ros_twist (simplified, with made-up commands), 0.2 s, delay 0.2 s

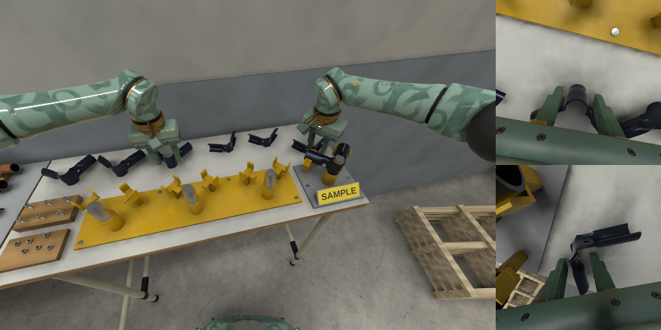R 612 -225 16, 4 -10 -99, 66 75 -5, 34. L 544 236 36, 0 0 -100, -22 97 0, 46. Base. Head 0 50. Camera 171 0 452, 64 0 -77, 0 -100 0

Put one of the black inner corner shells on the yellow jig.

right_twist: {linear: {x: -0.002, y: 0.001, z: 0.000}, angular: {x: 0.00, y: 0.00, z: 0.00}}
right_gripper: {position: 0.026}
left_twist: {linear: {x: 0.004, y: 0.000, z: -0.002}, angular: {x: 0.00, y: 0.00, z: 0.00}}
left_gripper: {position: 0.038}
cmd_vel: {linear: {x: 0.000, y: 0.000}, angular: {z: 0.00}}
head: {pan: 0.00, tilt: 0.00}
